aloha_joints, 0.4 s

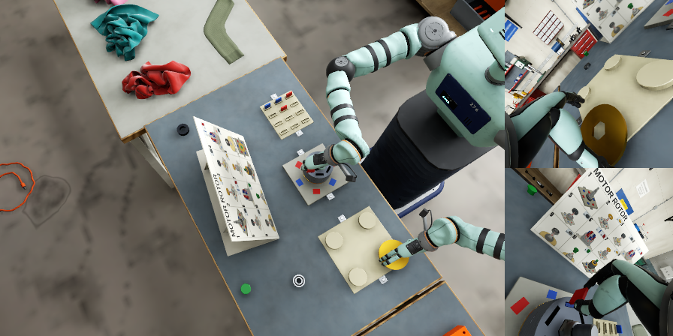R joints 89 32 -63 82 94 -131 133, 598 -85 154, -5 -11 -99, 89 -46 1, 12, tips 13 22 104, 13 55 105, 6 37 53. L joints 92 83 -109 126 44 -55 109, 485 281 43, 8 -1 -100, -100 1 -8, 81, tips 13 22 96, 17 -101 97, 3 -102 98. Torso joints 229. Base. Camera 930 186 1279, -14 -31 -94, -86 50 -4
[1.607, 1.454, -1.896, 2.193, 0.773, -0.960, 1.909, 1.00, 0.013, 0.022, 0.096, 0.017, -0.101, 0.097, 0.003, -0.102, 0.098, 1.546, 0.560, -1.094, 1.434, 1.637, -2.291, 2.313, 0.15, 0.013, 0.022, 0.104, 0.013, 0.055, 0.105, 0.006, 0.037, 0.053, 0.229, 0.000, 0.000, 0.000]

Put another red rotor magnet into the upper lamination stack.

[1.607, 1.453, -1.896, 2.192, 0.773, -0.959, 1.908, 1.00, 0.013, 0.023, 0.097, 0.017, -0.102, 0.097, 0.003, -0.102, 0.099, 1.580, 0.527, -1.167, 1.485, 1.754, -2.374, 2.522, 0.00, 0.014, 0.033, 0.101, 0.014, 0.045, 0.102, 0.006, 0.037, 0.053, 0.229, 0.000, 0.000, 0.000]
